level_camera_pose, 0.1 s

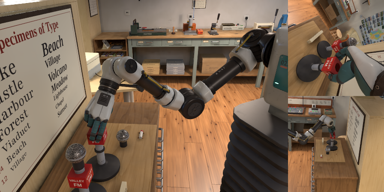R -166 424 582, -36 93 2, -5 0 -100, 46, tips 15 13 124, 23 74 126, 6 74 125, -10 42 56, -22 42 51. Base. Camera 597, -1 45 89, 100 3 0
R459606396464593502495500400046t500500500i500500500m500500500r500500500l500500500 B500500500

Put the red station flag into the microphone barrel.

R458608396464593502495500400032t501523496i499488498m500488496l501499501
